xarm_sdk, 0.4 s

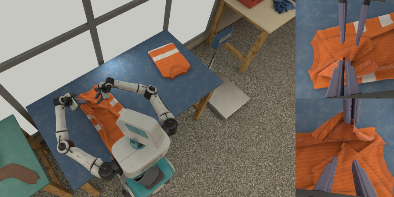R 613 14 100, 23 42 -88, 96 -26 12, 36. L 629 108 147, 10 -58 -81, -100 -5 -8, 4. Base. Camera -298 249 1684, 38 -31 -87, -60 -80 3
right.set_servo_cartesian([612.6, 13.9, 99.6, 172.0, -27.5, 78.6])
right.set_gripper_position(239)
left.set_servo_cartesian([628.6, 108.3, 147.0, -174.1, -35.4, -90.4])
left.set_gripper_position(29)
base.move(0.0, 0.0, 0.0)

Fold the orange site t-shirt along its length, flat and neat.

right.set_servo_cartesian([607.3, -34.8, 116.7, 170.9, -26.6, 83.4])
left.set_servo_cartesian([628.9, 98.7, 146.7, -174.0, -34.4, -88.5])
left.set_gripper_position(41)
